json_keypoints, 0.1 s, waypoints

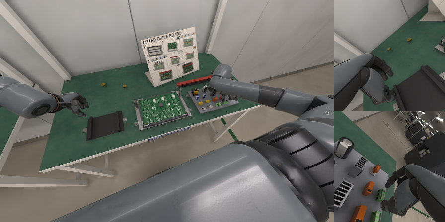R 394 -539 42, -17 1 -98, -26 -96 4, 18, tips 17 22 123, 26 70 125, 6 44 75, -13 40 67. L 527 229 150, 1 0 -100, -100 6 0, 35, tips 17 -21 124, 26 -72 125, 6 -72 125, -13 -40 66. Base. Head -21 56. Camera 116 -26 578, 52 -20 -83, -36 -93 0
{"right": {"points": [414.6, -540.0, 160.5, 398.8, -520.7, 41.6, 388.7, -557.5, 43.1], "thumb": [16.6, 22.2, 123.2], "index": [25.6, 70.2, 124.7], "middle": [5.6, 43.7, 74.8], "ring": [-13.1, 40.2, 66.6]}, "left": {"points": [526.4, 229.1, 269.7, 499.8, 230.7, 149.6, 554.3, 227.5, 149.8], "thumb": [16.6, -21.1, 123.6], "index": [25.8, -72.1, 124.8], "middle": [5.6, -72.2, 124.8], "ring": [-13.1, -40.3, 66.3]}, "base": [0.0, 0.0, 0.000], "head": [-0.371, 0.981]}

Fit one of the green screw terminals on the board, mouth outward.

{"right": {"points": [414.0, -542.7, 147.4, 398.9, -522.3, 28.6, 388.8, -559.0, 29.7], "thumb": [16.5, 21.8, 123.1], "index": [26.0, 70.3, 124.8], "middle": [5.6, 43.7, 74.6], "ring": [-13.0, 40.2, 65.9]}, "left": {"points": [526.4, 228.6, 270.8, 499.7, 230.2, 150.6, 554.2, 227.0, 150.9], "thumb": [16.7, -21.7, 123.6], "index": [26.2, -71.6, 124.8], "middle": [5.6, -71.4, 124.7], "ring": [-13.3, -40.3, 65.4]}, "base": [-0.1, 0.0, 0.000], "head": [-0.370, 0.981]}
